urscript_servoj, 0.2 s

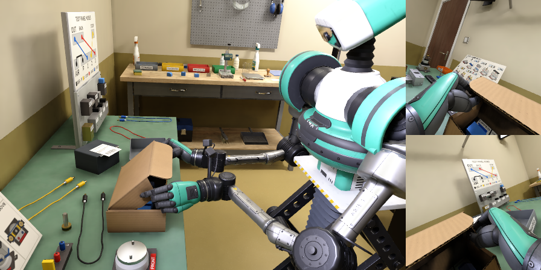R joints -9 14 -14 113 -72 -39 137, 526 -223 112, 93 21 -31, 34 -83 44, 0, tips 20 41 124, 16 54 126, 6 45 63, -10 43 56, -22 42 50. L joints 36 17 -74 95 -55 -86 149, 535 0 113, 91 -27 -32, -39 -82 -43, 0, tips 20 -42 124, 16 -59 126, 7 -45 63, -10 -43 56, -22 -42 51. Torso joints 314. Base. Camera 511 679 570, -15 -91 -38, -99 14 6
servoj([-0.1508, 0.2483, -0.2518, 1.9699, -1.2502, -0.6722, 2.3925]) # right
rq_move(255) # right
set_thumb([0.020, 0.041, 0.124]) # right
set_index([0.016, 0.054, 0.126]) # right
set_middle([0.006, 0.045, 0.063]) # right
set_ring([-0.010, 0.043, 0.056]) # right
set_little([-0.022, 0.042, 0.050]) # right
servoj([0.6264, 0.2908, -1.2909, 1.6527, -0.9543, -1.5064, 2.5973]) # left
rq_move(255) # left
set_thumb([0.020, -0.042, 0.124]) # left
set_index([0.016, -0.059, 0.126]) # left
set_middle([0.007, -0.045, 0.063]) # left
set_ring([-0.010, -0.043, 0.056]) # left
set_little([-0.022, -0.042, 0.051]) # left
set_torso([0.314])
set_base([0.000, 0.000, 0.0000])

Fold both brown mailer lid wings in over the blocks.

servoj([-0.1469, 0.2516, -0.2556, 1.9603, -1.2297, -0.6621, 2.3804]) # right
set_thumb([0.012, 0.065, 0.113]) # right
set_index([0.022, 0.023, 0.109]) # right
set_middle([0.006, 0.044, 0.063]) # right
set_ring([-0.010, 0.043, 0.055]) # right
set_little([-0.021, 0.041, 0.051]) # right
servoj([0.6288, 0.2911, -1.2915, 1.6523, -0.9466, -1.4933, 2.5952]) # left
set_thumb([0.019, -0.041, 0.124]) # left
set_index([0.016, -0.060, 0.126]) # left
set_ring([-0.010, -0.043, 0.055]) # left
set_little([-0.021, -0.041, 0.051]) # left
set_base([0.000, 0.000, 0.0001])
